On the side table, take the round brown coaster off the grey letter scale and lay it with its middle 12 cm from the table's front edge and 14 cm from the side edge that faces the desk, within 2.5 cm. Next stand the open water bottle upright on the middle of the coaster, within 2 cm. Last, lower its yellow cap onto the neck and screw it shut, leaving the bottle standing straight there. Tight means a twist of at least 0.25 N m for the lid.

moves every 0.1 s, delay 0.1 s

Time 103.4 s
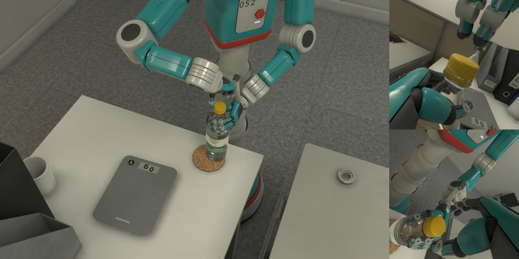C550 R519683430501600500568500573046t510502582i516559583m504559582r494527543l486526539e469652448 L515702429404518480480502598017t512485581i514460582m503456582r492448580l482440571e578682492

Li499501500
Lt501492499l501505501
hold
hold
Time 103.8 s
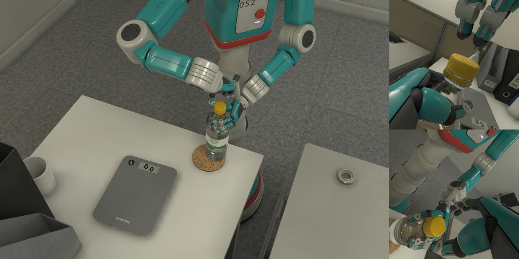C550 R519683430501600500568500573046t510502582i516559583m504559582r494527543l486526539e469652448 L515702429404518480480502598017t512485581i513460582m503456582r492448580l482440571e578682492

hold
Ll500505501
hold
hold
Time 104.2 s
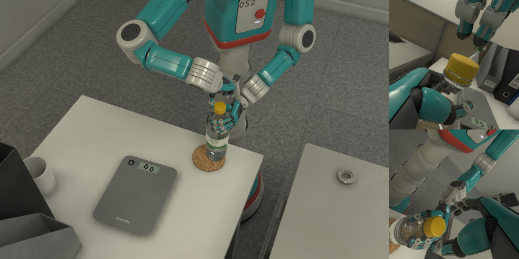C550 R519683430501600500568500573046t510502582i516559583m504559582r494527543l486526539e469652448 L515702429404518480480502598017t513485581i513459582m503456582r492448580l482440571e578682492

Li500501499
Ll501505501
hold
hold
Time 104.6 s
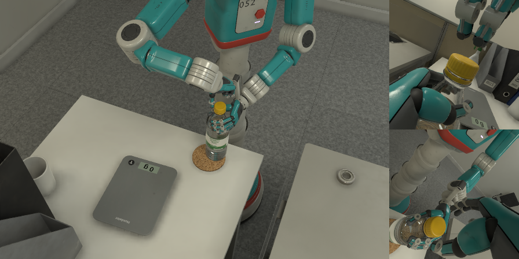C550 R519683430501600500568500573046t510502582i516559583m504559582r494527543l486526539e469652448 L515702429404518480480502598017t513485581i513460581m503456582r492448580l482441571e578682492

hold
hold
hold
hold
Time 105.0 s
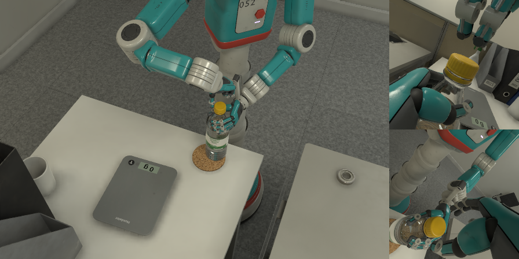C550 R519683430501600500568500573046t510502582i516559583m504559582r494527543l486526539e469652448 L515702429404518480480502598017t513485581i513460581m503456582r492448580l482441571e578682492

hold
hold
hold
hold
Lt499492498
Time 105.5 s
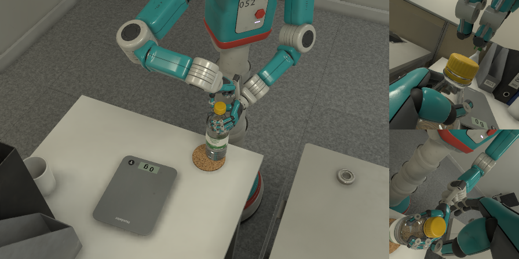C550 R519683430501600500568500573046t510502582i516559583m504559582r494527543l486526539e469652448 L515702429404518480480502598017t513485581i513460581m503456582r492448580l482441571e578682492

hold
hold
Lt499493499r500502500
Ll500505502
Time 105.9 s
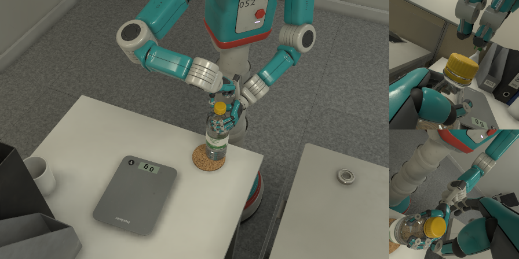C550 R519683430501600500568500573046t510502582i516559583m504559582r494527543l486526539e469652448 L515702429404518480480502598016t513484581i513460581m503456582r492448580l482441571e578682492

hold
Lt499492499
Ll501505501
Ll501504501
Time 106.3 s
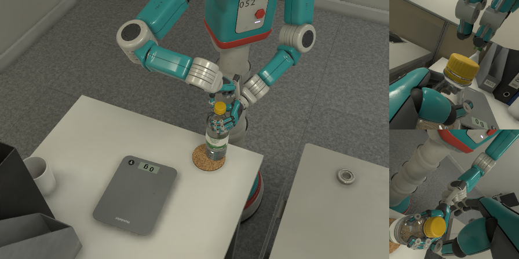C550 R519683430501600500568500573046t510502582i516559583m504559582r494527543l486526539e469652448 L515702429404518480480502598017t513485581i513460581m503456582r492449580l482440571e578682492

hold
Ll501504501
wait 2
Lr499502499
hold
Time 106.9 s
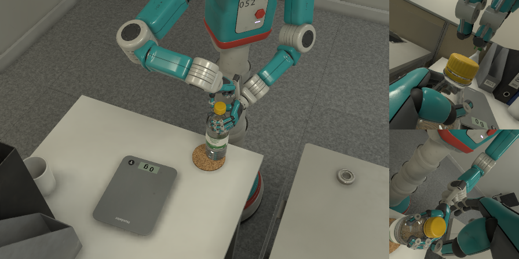C550 R519683430501600500568500573046t510502582i516559583m504559582r494527543l486526539e469652448 L515702429404518480480502598017t513485581i513460581m503456582r492449580l482440571e578682492

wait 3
Lr500501500
hold
hold
Lt498492498r500502500
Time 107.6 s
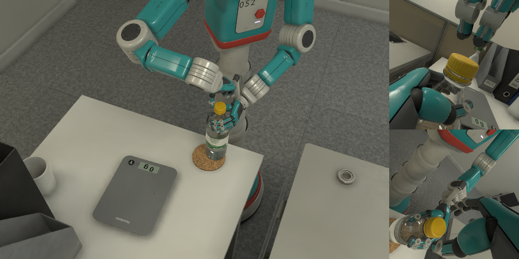C550 R519683430501600500568500573046t510502582i516559583m504559582r494527543l486526539e469652448 L515702429404518480480502598017t513485581i513460581m503456582r491448580l482440571e578682492

hold
hold
hold
R501502502 Lt499496500i500500501m500501500r500501500l500503501
R502505502500500501500 Lt500499500i500500501m500501500r500501500l500501500
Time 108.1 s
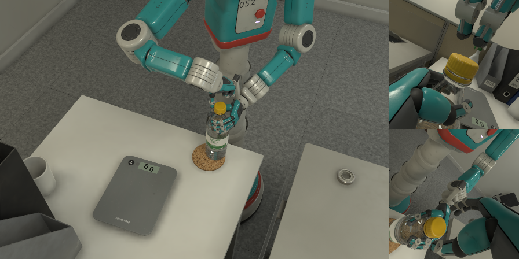C550 R519683430501600500568500573046t510502582i516559583m504559582r494527543l486526539e469652448 L515702429404518480480502598016t513484581i513460581m503456582r491449580l482440571e578682492

R502505502 L502500502501500501500t500502500i500498500m500498500r500498500l500498500
R502505502 L505501502502500501500t500503500i500496499m500496500r500496500l500496499
R502505502 L506501502502499501500t499505500i500492500m500491500r500494500
R502504501 L505501502t497505501i500491501r500496500
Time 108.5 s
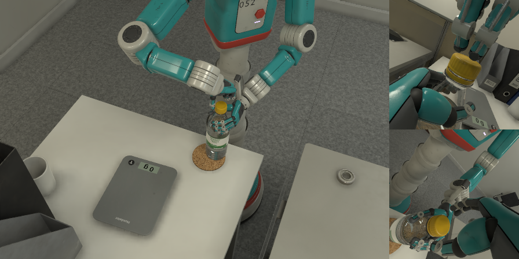C550 R520686431500600500568500573046t510502582i516559583m504559582r494527543l486526539e470653448 L516702429403517480480500598024t514489581i513456581m503453582r491446580l482436570e579681492

R501502501 L503500502501500501500t495505501i500492502m500495501r500501500l500502501
Lt495503501i501495501
Lt495501500l499503501
Lt497499500i500501500r500504500l499501500
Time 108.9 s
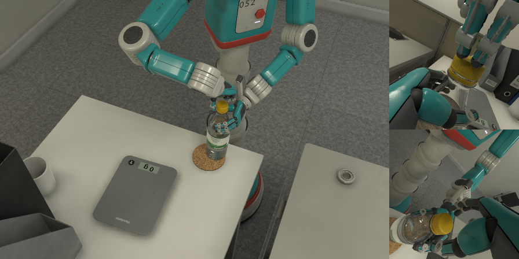C550 R520687430500600500568500573046t510502582i516559583m504559582r494527543l486526539e470653448 L517703429403517480480499598040t511497582i514447583m503447583r492445580l482437570e579681493

Lt499491500i500505500m500502500r500507500l499500500
Lt501485499i500507499m500503499l500505501
Lt501485499i500506499m500503499r500502499
Li500504499m500503499r500503499
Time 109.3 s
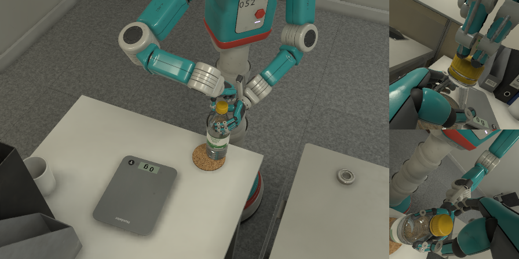C550 R520687430500600500568500573046t510502582i516559583m504559582r494527543l486526539e470653448 L517703429403517480480499598031t510492582i514453582m503449582r492447581l482439571e579681493

Lt500494499i500501500m500501500r500502499
R501500502 Lt500492499i500501500m500501500r500501500l500505502
R501501502 L501499503t500486497i500503499m500502500r500502500
R502503503 L502499503t500484497i500505499m500503500
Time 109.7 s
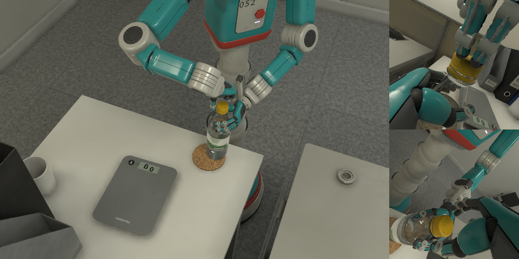C550 R520687430500600500568500573046t510502582i516559583m504559582r494527543l486526539e470653448 L517703429403517480480499598027t511490582i514455582m503451582r491445581l482439571e580681493

R502503503 L503500503t500482496i500506498m500505499l500505501
R502503503 Li500505499m500505499
R502503502 L502500503l500506502
R502504502 L502500503501499500500t499485497r500504499l500507502
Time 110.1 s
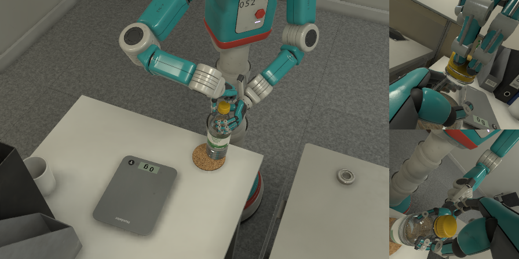C550 R521688431500600500568500573046t510502582i516559583m504559582r494527543l486526539e470654448 L518703430403517480480500598021t512486581i514458581m503452582r491445581l482438570e580682493

R501503502 L502500503l500507502
R501503503 L502500503l500506502
R502503502 L502502502
R502502502 L501503502
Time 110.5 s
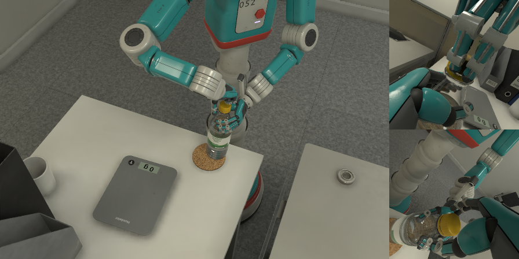C550 R521690431500600500568500573046t510502582i516559583m504559582r494527543l486526539e470655449 L518703430404517480479500598021t512487581i514458581m503453582r492445580l482438571e580682494

R501501502 Li499503499
hold
L501502502501500500500
hold
